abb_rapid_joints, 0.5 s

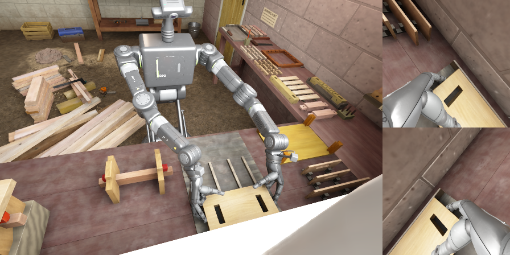R joints 83 -9 -81 23 56 -42 127, 771 57 71, 48 72 -51, 50 -70 -52, 96, tips 16 -12 123, 24 108 123, 6 109 124, -10 40 67, -22 39 59. L joints 78 25 -57 33 69 -53 87, 772 285 75, 42 -71 -56, -43 -70 57, 96, tips 15 12 123, 24 -110 122, 7 -112 124, -10 -40 66, -21 -40 59. Torso joints 245. Base. Camera 983 -146 792, -64 22 -73, 24 97 8
T_ROB_R: MoveAbsJ [82.7,-9.0,-81.3,22.6,56.1,-42.0,127.4], vmax, fine, tool0;
T_ROB_R: g_MoveTo 96.0;
T_ROB_R: Set_thumb [15.6,-12.1,123.0];
T_ROB_R: Set_index [23.7,108.1,123.4];
T_ROB_R: Set_middle [6.4,109.3,124.5];
T_ROB_R: Set_ring [-10.0,40.2,66.5];
T_ROB_R: Set_little [-21.6,39.0,59.3];
T_ROB_L: MoveAbsJ [78.1,25.2,-57.3,32.8,68.8,-53.2,87.5], vmax, fine, tool0;
T_ROB_L: g_MoveTo 96.0;
T_ROB_L: Set_thumb [14.8,12.3,122.9];
T_ROB_L: Set_index [24.1,-110.3,122.5];
T_ROB_L: Set_middle [6.5,-111.6,123.8];
T_ROB_L: Set_ring [-9.7,-40.3,65.9];
T_ROB_L: Set_little [-20.9,-39.6,59.1];
Set_torso [245.1];
Set_base [0.0,0.0,0.0];

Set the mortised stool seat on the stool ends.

T_ROB_R: MoveAbsJ [82.3,-10.2,-80.7,21.8,56.9,-40.2,126.9], vmax, fine, tool0;
T_ROB_R: g_MoveTo 90.2;
T_ROB_R: Set_thumb [15.5,-12.1,123.0];
T_ROB_R: Set_index [23.7,98.4,126.5];
T_ROB_R: Set_middle [6.4,95.7,126.7];
T_ROB_R: Set_ring [-9.9,39.7,66.0];
T_ROB_R: Set_little [-21.4,39.0,59.3];
T_ROB_L: MoveAbsJ [77.9,24.2,-56.3,32.3,71.0,-53.6,85.7], vmax, fine, tool0;
T_ROB_L: g_MoveTo 89.7;
T_ROB_L: Set_thumb [14.9,12.5,123.3];
T_ROB_L: Set_index [21.9,-89.2,128.0];
T_ROB_L: Set_middle [5.0,-86.2,127.0];
T_ROB_L: Set_little [-21.5,-39.7,58.7];
